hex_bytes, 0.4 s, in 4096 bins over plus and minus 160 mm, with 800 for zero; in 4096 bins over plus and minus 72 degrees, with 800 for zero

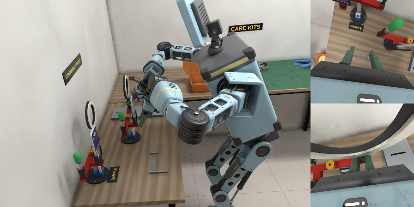R -228 724 1400, -72 70 0, 1 0 100, 15. L -123 638 1036, -45 89 0, 0 0 100, 46. Base. Camera 1703, -4 47 88, 100 9 0

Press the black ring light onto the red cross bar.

85B8027A4800800800FFF800800800800800800959800800800
